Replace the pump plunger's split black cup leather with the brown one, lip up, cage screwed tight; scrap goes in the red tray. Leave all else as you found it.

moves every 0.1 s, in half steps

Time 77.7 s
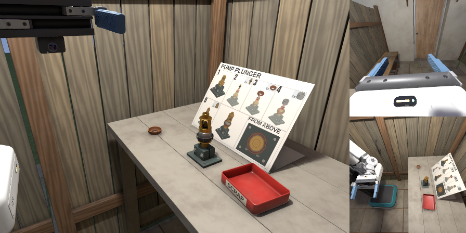C523 R473502312555507417417497445110e360453360

R500500500500500500475
R508502501506502499500
R521506504514508496500
R537514510521512494500
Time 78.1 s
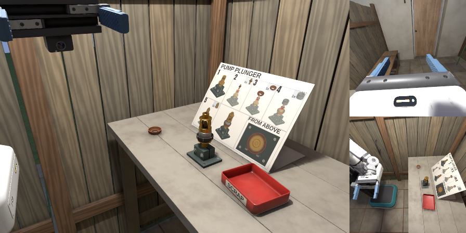C523 R476503313552512415415502448097e362452360

R548522517527516493500
R553528524532518494500
R554532530534518494500
R552538536534516494500
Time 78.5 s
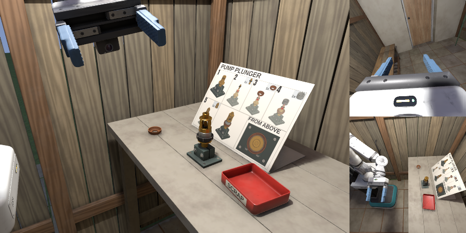C523 R487509318542529414409518462085e377452361

R551542545534516496500
R550546553534516496500
R551548561536516498500
R550550567536516498500
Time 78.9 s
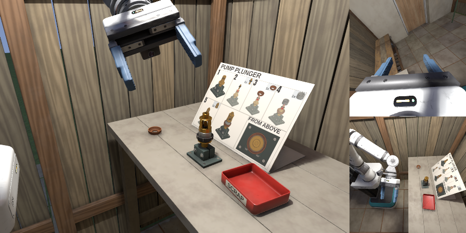C523 R499519330532550420406528480085e393454364

R548552573536514498500
R545556580534514500500
R544556586534514502500
R542556592536512502500
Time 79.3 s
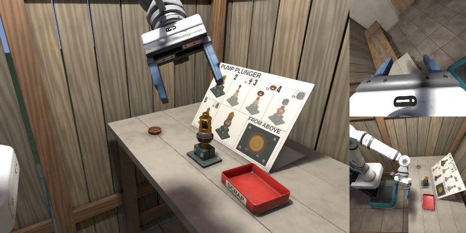C523 R509531348524569432405531498085e407459368

R539554594536512502500
R535552597535512504500
R533552601533510504500
R530550603533510504500
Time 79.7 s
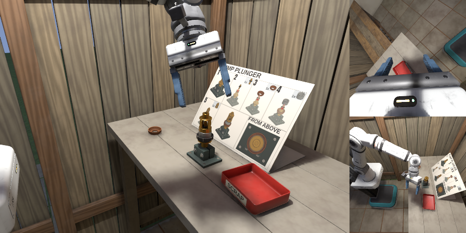C523 R517543369517585450405527514085e420465374

R526546604533510506500
R524544604533508506500
R522544606531508507500
R516540609531508507500
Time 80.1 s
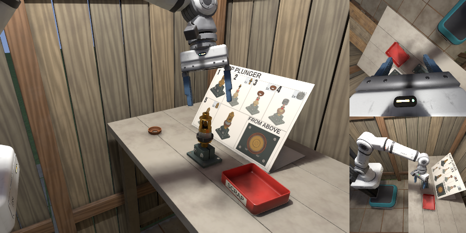C523 R522552392510595470405518526085e430473380

R514538609531506509500
R512536609531506509500
R508534612531506509500
R505528600529506509500
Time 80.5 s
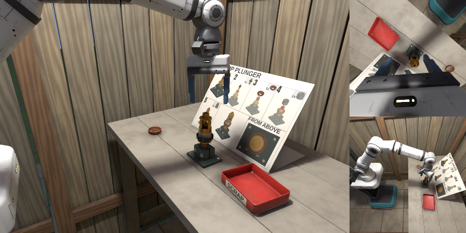C523 R525560416503600491406505533085e438481387

R502520576523504508500
R503512544515502504500
R500504518
hold
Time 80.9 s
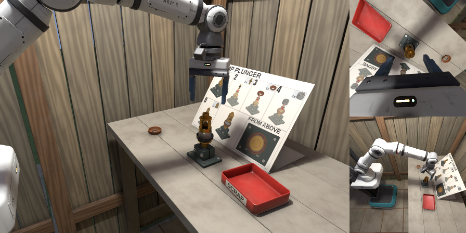C523 R526562424500600500406500535085e441486389

hold
hold
hold
R500518502500508500473
R499540506500518500500
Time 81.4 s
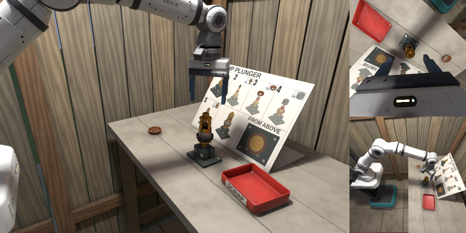C523 R525564424500600500407500537085e442486390

R499562510500526500500
R497572510500532500500
R497572508500532500500
R499564508500528500500
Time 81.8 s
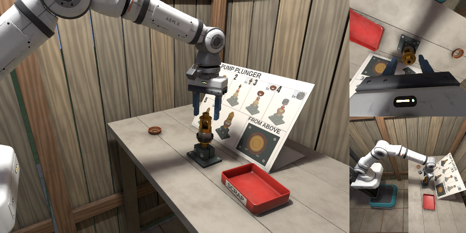C523 R525578426500600500417500556058e444490392

R498548504500522500500
R500532502500516500500
R500516500
R500504500500504500500
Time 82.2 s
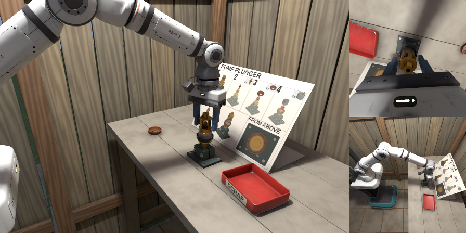C523 R525586427500600500425500566058e446493393

hold
R498498498500500498472
hold
R500500500
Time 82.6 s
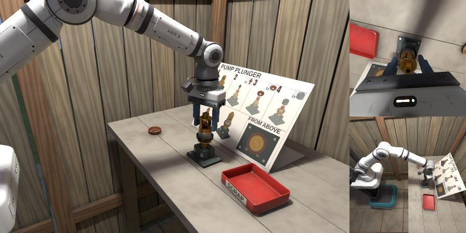C523 R525586427500600500425500566054e446492393

hold
hold
hold
hold
hold
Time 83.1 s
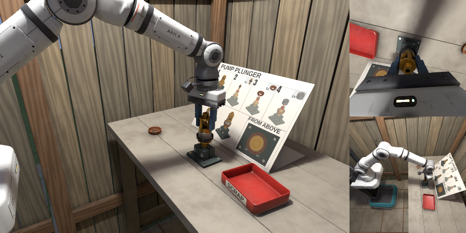C523 R525586427500600500425500566041e446493393

R502500500500454500500
R502498500500408500500
R502498500500388500500
R502498500500388500500
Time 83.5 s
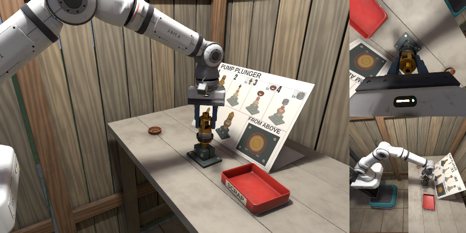C523 R525586427500600500400500508041e446493393

R500498500500388500500
R500498500500388500500
R500498500500388500500
R500498500500388500500
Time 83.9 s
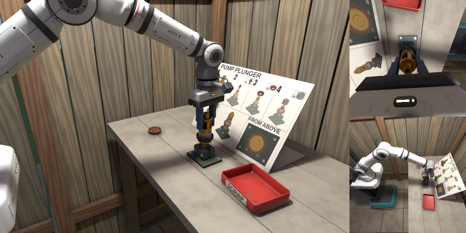C523 R525586427500600500427500432041e446493393

R500498500500388500500
R500498500500388500500
R500498500500388498500
R500498500500396498510
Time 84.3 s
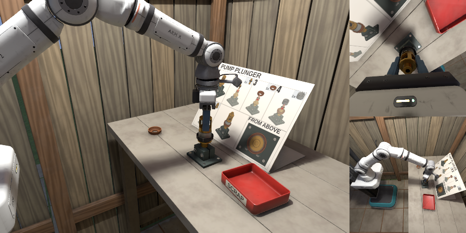C523 R525586427500600500501500400041e446493393

R500500500500436498500
R500500500500476498500
hold
R498498500500508500500
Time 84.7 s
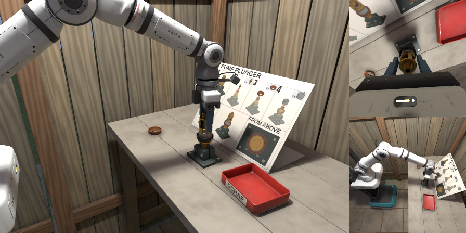C523 R525586427500600500520500402051e446493393

R500498500500548500500
R500500500500588500500
R500502500500608500500
R500500500500612500500
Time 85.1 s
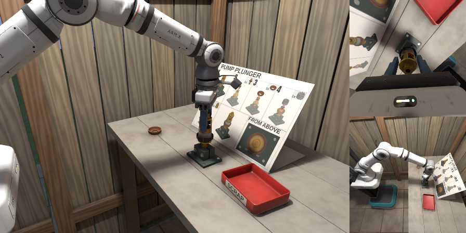C523 R525586427500600500457500410051e446493393

R500500500500612500500
R498500500500612500500
R498500500500612500500
R500500500500612500500
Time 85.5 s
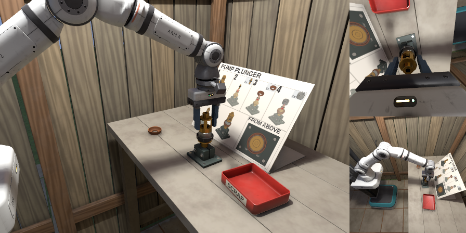C523 R525586428500600500404500471051e446493393

R500500498502612500500
R500500498502612500500
R500498500500614500500
R500500502500614500500
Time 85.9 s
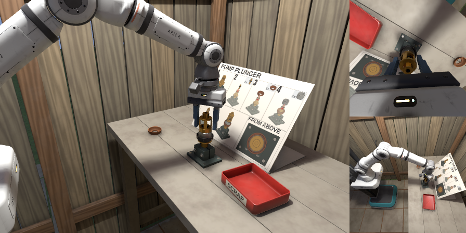C523 R525586427500600500415500553051e446493393

R500502500500612500500
R500500498500612500500
R500498500502612500500
R500500500502612500500
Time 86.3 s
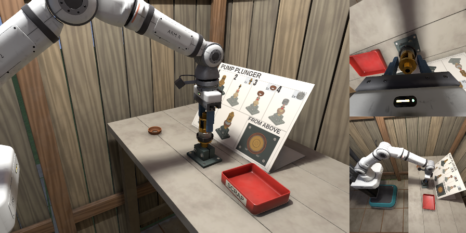C523 R525586428500600500482500598051e446493393

R500500500500612500500
R500500500500612502500
R500500500502612500500
R498500498502612500500
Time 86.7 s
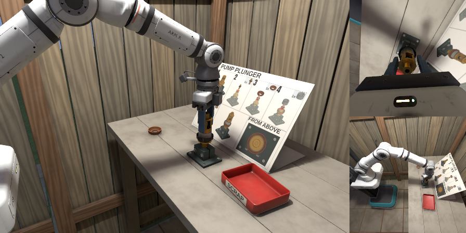C523 R525586427500600500552500585051e446493393

R498500500500612500500
R500500500500612500500
R500500500500612500500
R500498500500612500500
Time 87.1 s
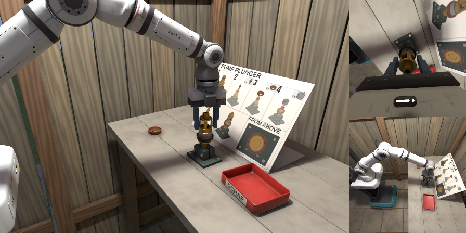C523 R525586427500600500600500508051e446493393

R500500500500612500500
R500502500502612500500
R500500498502612500500
R500498500500604500500
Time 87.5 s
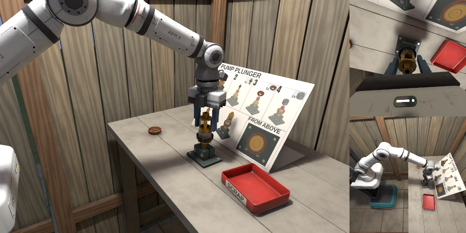C523 R525586427500600500573500432051e446493393

R500500500500566500500
R498500500500524500500
hold
R500498500500500500479
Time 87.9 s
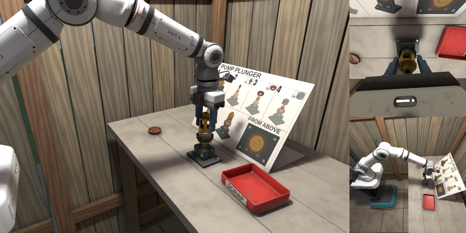C523 R525586427500600500558500419051e446493393

hold
hold
hold
R500500500500492500500
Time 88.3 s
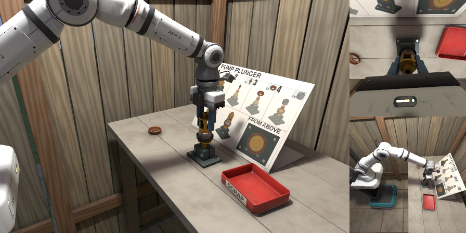C523 R525587428500600500559500419041e446493393

R500500500500454500500
R500500500500412500500
R500500498500392498500
R500500498500388498500
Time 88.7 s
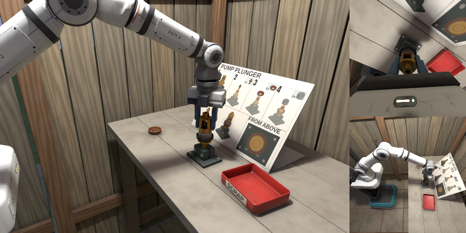C523 R525586428500600500595500470041e446493393

R500500498500386498500
R502500498498386498500
R502500498500388498500
R502500498500388498500
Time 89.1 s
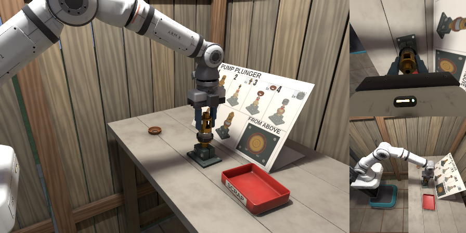C523 R525586428499600500586500551040e446493393

R502500498500388498500
R502500498500388498500
R502500500500388498500
R502500500500388498500
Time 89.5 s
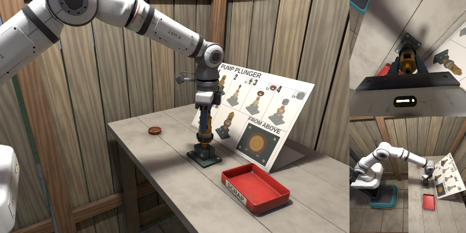C523 R525586427499600500520500598040e446493393

R502500500500388498500
R502500500500388498500
R502500500500386498500
R502500502500386498500
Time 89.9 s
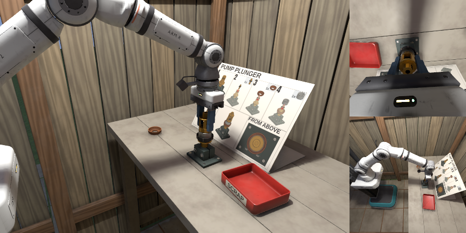C523 R525586427499600500440500580040e446493393

R502500502500388498500
R502500502500388498500
R502500502500388498500
R502500502500388500500
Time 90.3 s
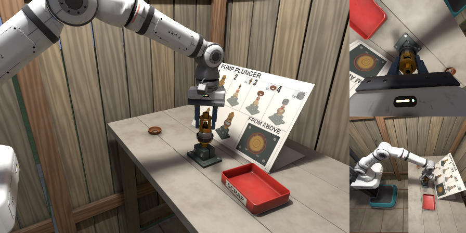C523 R525586427500600500400500510040e446493393

R502500502500388500500
R500500502500388500500
R500500502500386500500
R500500502500386500500
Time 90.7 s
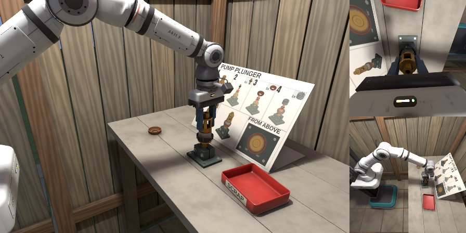C523 R525586427500600500427500432040e446493393

R500500502500388500500
R500500502500388500500
R500500500500388500500
R500500500500396500511
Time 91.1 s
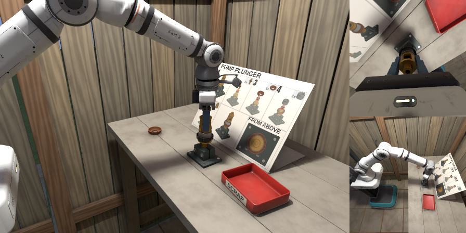C523 R525586427500600500500500400040e446493393

R500500500500434500500
R500500500500476500500
R500500500500496500500
hold
hold
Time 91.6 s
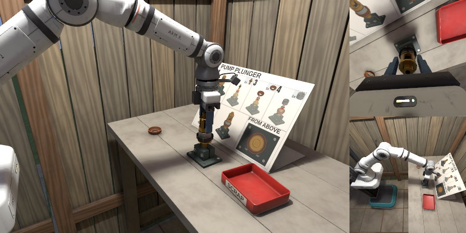C523 R525586427500600500520500402051e446493393

R498498500500546500500
R498498500500594500500
R500498500500612500500
R500500500500612500500
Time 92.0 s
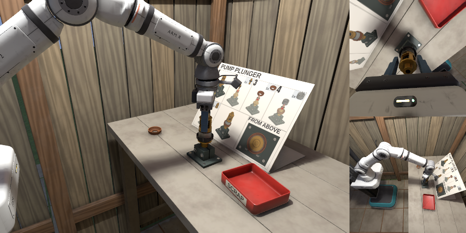C523 R525586428500600500466500406051e446493393

R500500500500612500500
R500500500500612500500
R500500500500612500500
R500500498502612500500
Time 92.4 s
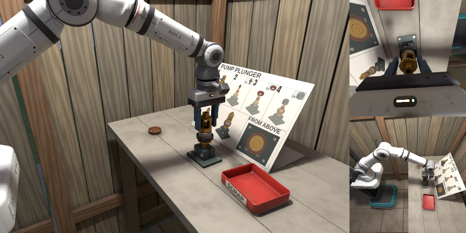C523 R525586428500600500408500462051e446493393

R498500498502612500500
R500498500500612500500
R500498502500612500500
R500500500500612500500
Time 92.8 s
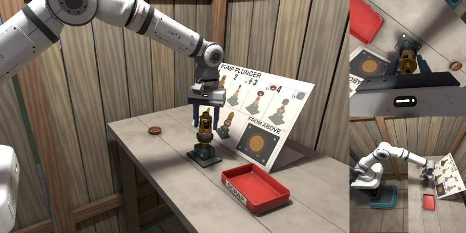C523 R525586428500600500410500543051e446493393

R500500498500612500500
R500500500500612500500
R500500500500612500500
R498498500502612500500
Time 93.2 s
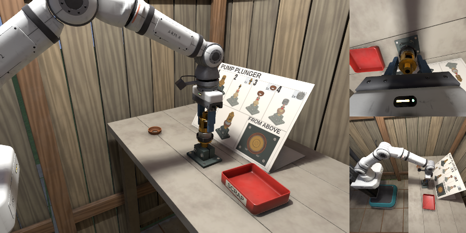C523 R525586427500600499471501596051e446493393

R500498500502612500500
R500500500500612500500
R500500500500614500500
R500500500502614500500
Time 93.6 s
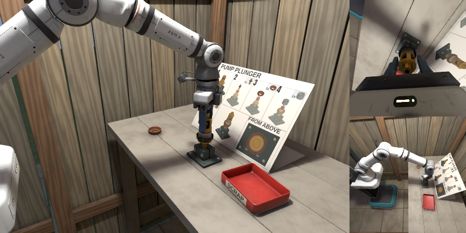C523 R525586428500600499552500585051e446493393

R500498498502612500500
R500500500500612500500
R500500500500612500500
R498500500500612500500
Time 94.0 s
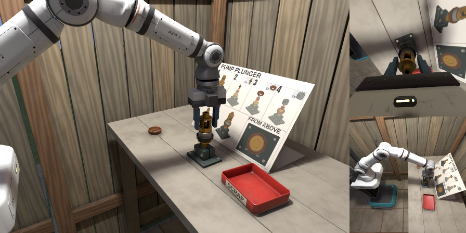C523 R525586428500600500598500518051e446493393

R498498498502612500500
R500498500502612500500
R500500500500612500500
R500500500500604500500
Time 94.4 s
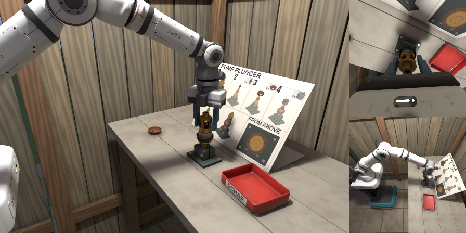C523 R525586427500600500579500439051e446493393

R500500500500566500500
R500498500500524500500
hold
R500500500500500500479
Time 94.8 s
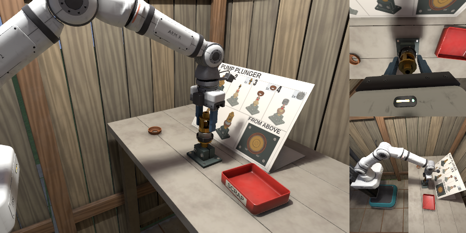C523 R525586427500600500558500419051e446493393

hold
hold
hold
R500500500500492500500
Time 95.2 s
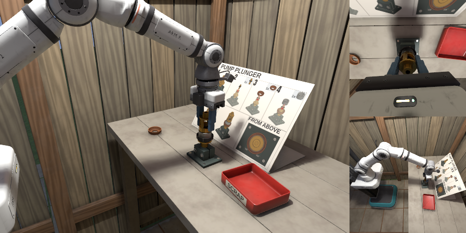C523 R525586428500600500558500419041e446493393

R500498500500456500500
R500498500500418500500
R500498498500398500500
R500498498500396500500
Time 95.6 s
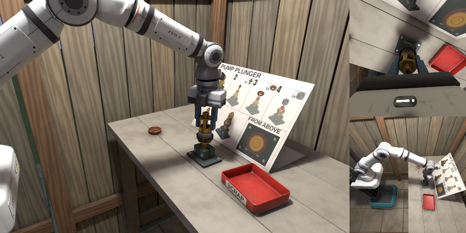C523 R525586428500600500590500457041e446493393

R500498498500396500500
R500498498500394500500
R502498498500394500500
R502498498500396500500
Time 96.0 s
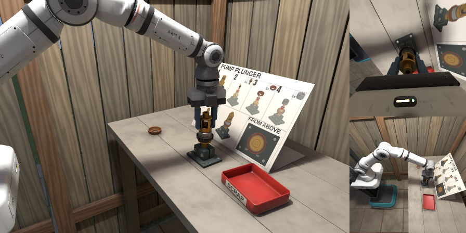C523 R525586428500600500594500534041e446493393

R502498498500396498500
R502498498500394498500
R502498500500394498500
R502498500500396498500
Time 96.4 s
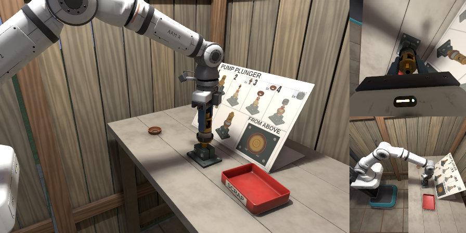C523 R525586428500600500543500590041e446493393

R504498500500396498500
R504498500500396498500
R504498500500394498500
R504498500500394498500
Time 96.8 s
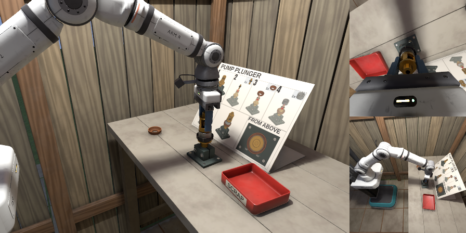C523 R525586427500600500467500594041e446493393

R502498502500396498500
R502498502500396498500
R502498502500394498500
R502498502500394498500
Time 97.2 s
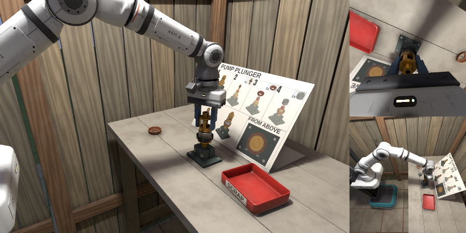C523 R525586427500600500410500544041e446493393

R502498502500396498500
R502498502500396500500
R500498502500394500500
R500498502500394500500
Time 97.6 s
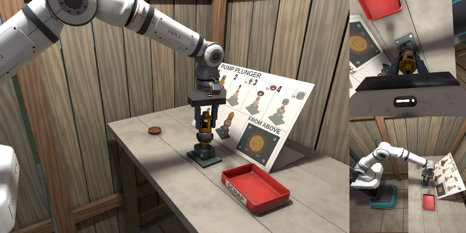C523 R525586427500600500405499468041e446493393

R500498502500396500500
R500498502500396500500
R500498502500396500500
R500498502500394500500
